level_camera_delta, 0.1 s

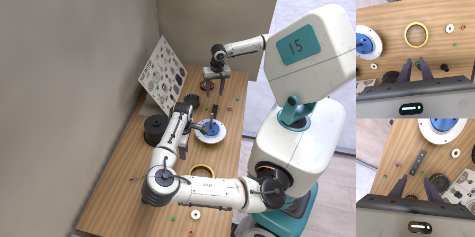R 160 932 989, 0 100 0, -99 0 -10, 58. L -8 891 584, 0 100 0, -25 0 -97, 28. Base. Camera 1052, -3 75 66, 100 4 0

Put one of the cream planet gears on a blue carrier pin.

R508505553510502501500 L500499500 B500500500
